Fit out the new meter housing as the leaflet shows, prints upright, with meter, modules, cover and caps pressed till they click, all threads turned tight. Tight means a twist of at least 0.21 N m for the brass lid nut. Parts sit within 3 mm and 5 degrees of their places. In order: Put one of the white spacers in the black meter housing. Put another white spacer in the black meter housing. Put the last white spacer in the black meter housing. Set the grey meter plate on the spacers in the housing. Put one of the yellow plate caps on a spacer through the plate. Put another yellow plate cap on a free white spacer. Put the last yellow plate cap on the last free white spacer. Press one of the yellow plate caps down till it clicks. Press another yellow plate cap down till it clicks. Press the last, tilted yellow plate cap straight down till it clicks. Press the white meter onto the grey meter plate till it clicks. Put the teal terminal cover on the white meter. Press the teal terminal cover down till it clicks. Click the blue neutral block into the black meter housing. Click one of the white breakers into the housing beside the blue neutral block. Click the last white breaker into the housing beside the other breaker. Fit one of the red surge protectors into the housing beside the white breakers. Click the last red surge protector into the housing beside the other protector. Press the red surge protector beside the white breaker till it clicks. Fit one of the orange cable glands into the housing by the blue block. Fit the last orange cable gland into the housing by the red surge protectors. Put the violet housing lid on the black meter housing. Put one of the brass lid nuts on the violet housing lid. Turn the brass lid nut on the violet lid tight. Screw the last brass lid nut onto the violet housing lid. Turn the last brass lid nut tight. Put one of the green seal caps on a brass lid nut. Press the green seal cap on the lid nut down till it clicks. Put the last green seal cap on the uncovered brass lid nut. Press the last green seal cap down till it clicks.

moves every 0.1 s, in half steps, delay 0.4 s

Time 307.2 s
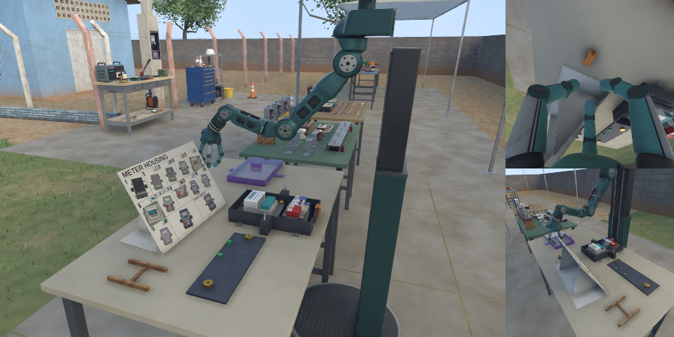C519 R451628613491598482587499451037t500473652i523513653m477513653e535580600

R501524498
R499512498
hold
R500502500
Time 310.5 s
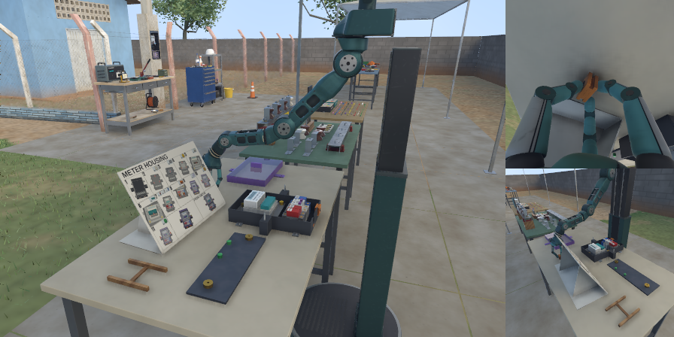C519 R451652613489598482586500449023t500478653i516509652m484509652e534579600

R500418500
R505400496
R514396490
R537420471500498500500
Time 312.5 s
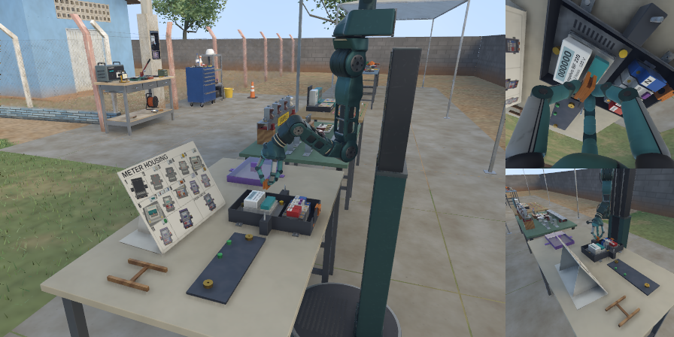C519 R521625559485598484591507460014t500476653i509505649m491505648e596600591

R587502427500494500500
R582510431500494500500
R575526437500496500500
R556540455500496500500
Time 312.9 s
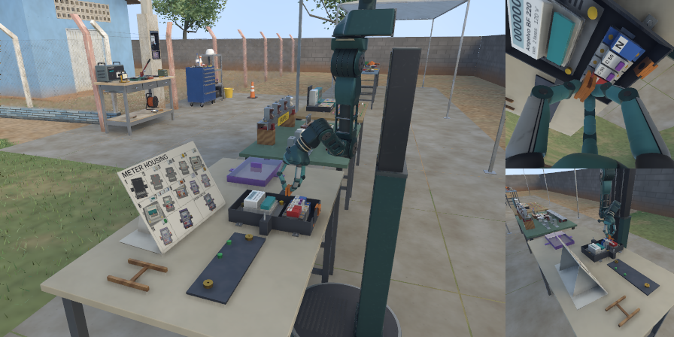C519 R541625543485597484592508463014t500476653i509505649m491505648e596600597

R525548478
R505542495499500498500
R500528500
R500514500
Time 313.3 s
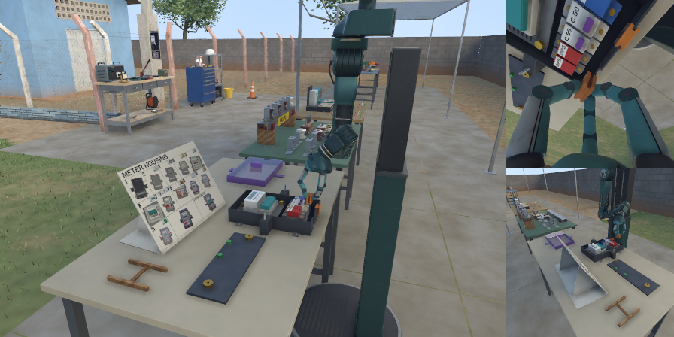C519 R556630531484597484593510465014t500476653i509505649m491505648e591600595

R500508500500502500500
hold
hold
hold
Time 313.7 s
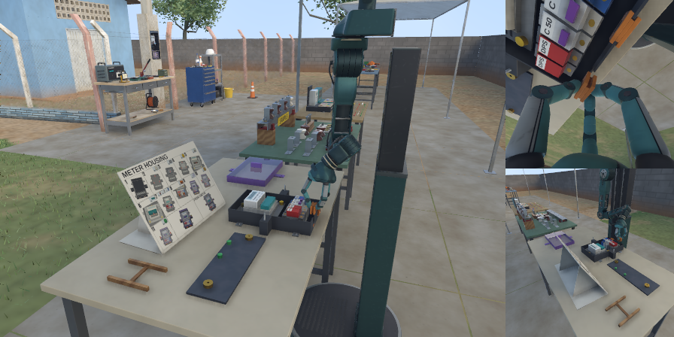C519 R557636530484597483593509465014t500476653i509505649m491505648e591600596

R500500500
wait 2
R500502500498502499500
R502504499495502497500
R502506499496502499500
R502510499
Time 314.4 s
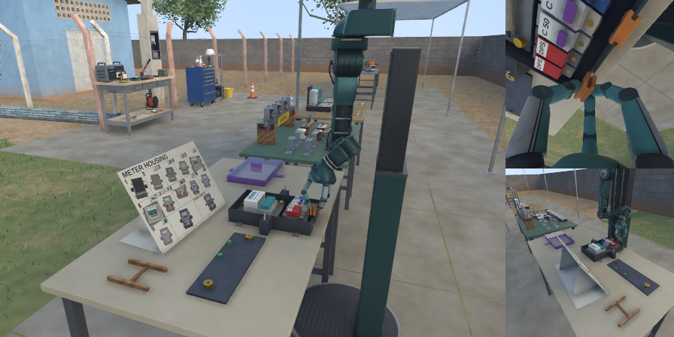C519 R557637530484597484593509464014t500476653i509505649m491505648e591600596

R500512500
R500512500
R500510500
R500510500
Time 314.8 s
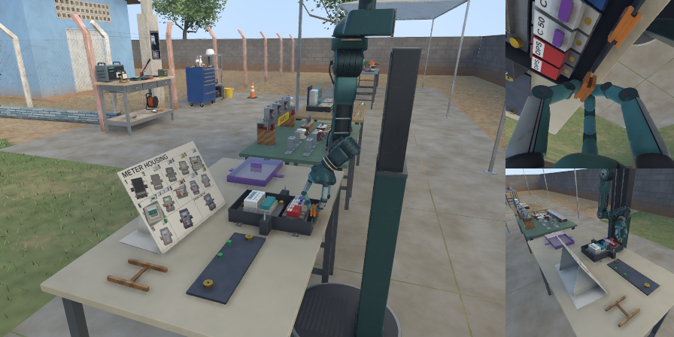C519 R557638530485597481592507463014t500476653i509505649m491505648e591600598

R500512500
R501514502
R499498498
Ri492495495m507496496
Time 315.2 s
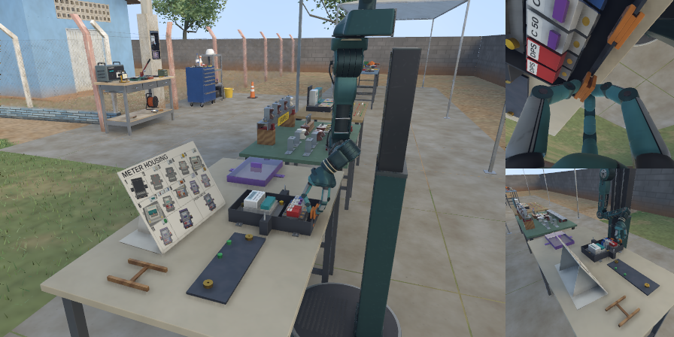C519 R557640530485597481592507463013t500476653i509505649m491505648e591600598

R498496499
hold
R501500502
hold
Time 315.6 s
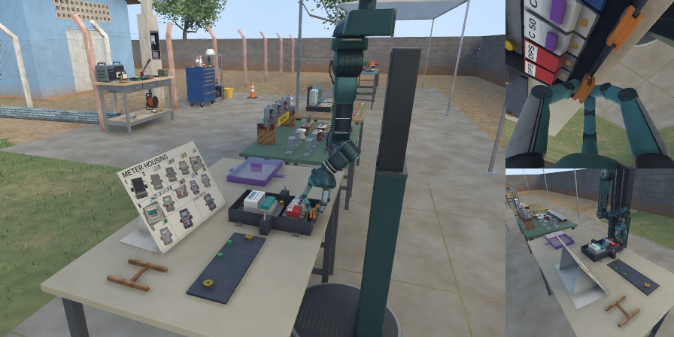C519 R557640530485597481593507463012t500475653i507504648m493504647e591600598

hold
R500498500i493495496m506495496
R500492500t500520491i493495495m506495496
R500490500i493495495m506495496
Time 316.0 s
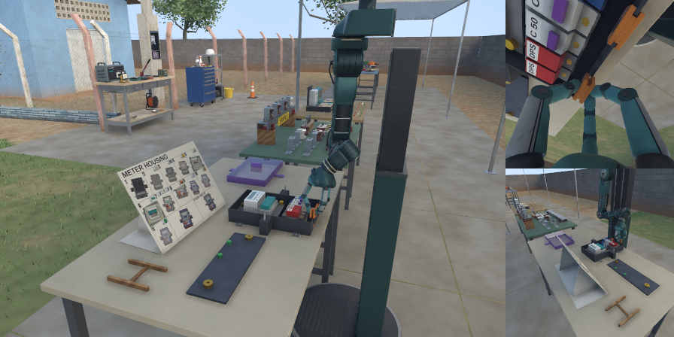C519 R557640530485597481593507463012t500475653i507504648m493504647e591600598

R500488500i493494495m506495496
R500490500i493494495m506495496
R500494500i494494495m506495496
Ri494494495m506495496
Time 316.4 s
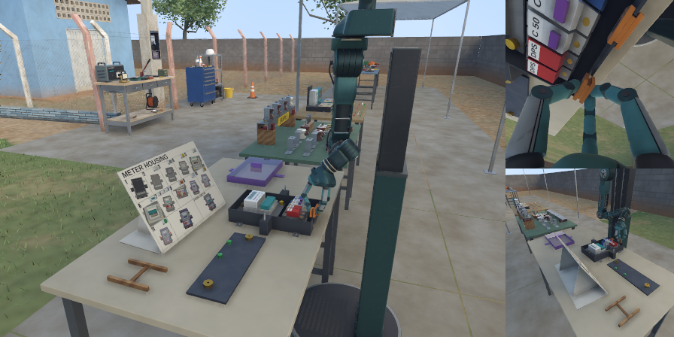C519 R557639530485597481593507463012t500475653i507504648m493504648e591600598

R500498500i494494495m506494496
Ri494494495m506494496
Ri494494495m506494496
Ri494494496m506494496
